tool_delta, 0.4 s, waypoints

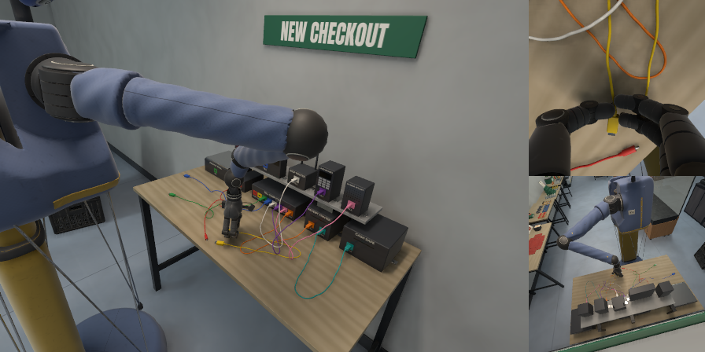R -85 758 955, 1 100 0, -22 0 -98, 1, tips 0 -14 158, 15 5 159, -15 13 160. Base. Camera 787, 3 45 89, 100 -6 0

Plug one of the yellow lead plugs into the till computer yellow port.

R472473464500501543499t500504497i500498499m500496498 B500500500
